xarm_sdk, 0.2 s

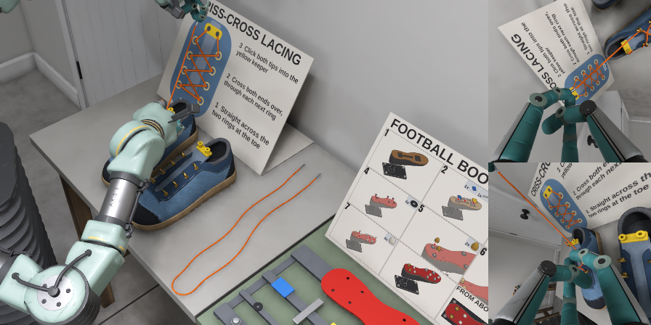R 566 -54 202, 36 83 -42, -16 -39 -91, 11, tips 0 24 111, 7 4 146, -7 4 147. L 672 69 345, 45 18 -87, -81 -33 -49, 10, tips 0 -29 102, 5 -2 144, -5 -2 145. Base. Camera 423 -1027 1000, 22 68 -70, 95 -31 0
right.set_servo_cartesian([565.6, -53.8, 201.8, -114.8, -0.2, -23.2])
right.set_gripper_position(67)
right.move_thumb(0.0, 24.1, 110.8)
right.move_index(7.2, 4.0, 146.2)
right.move_middle(-7.4, 4.0, 146.8)
left.set_servo_cartesian([671.5, 68.6, 345.1, -150.8, 0.0, -67.9])
left.set_gripper_position(61)
left.move_thumb(0.0, -28.7, 102.3)
left.move_index(4.7, -2.2, 144.4)
left.move_middle(-5.0, -2.1, 144.8)
base.move(0.0, 0.0, 0.0)

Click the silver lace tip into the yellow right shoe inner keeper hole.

right.set_servo_cartesian([565.7, -53.6, 201.9, -114.8, -0.2, -23.1])
right.set_gripper_position(61)
right.move_thumb(0.0, 24.1, 111.8)
right.move_index(5.9, 4.9, 145.5)
right.move_middle(-6.6, 3.4, 146.0)
left.set_servo_cartesian([673.0, 69.3, 347.3, -150.7, 0.0, -67.9])
left.set_gripper_position(22)
left.move_thumb(0.0, -27.7, 101.3)
left.move_index(0.7, -0.7, 141.4)
left.move_middle(0.0, -0.5, 140.8)
base.move(0.0, 0.2, 0.0)
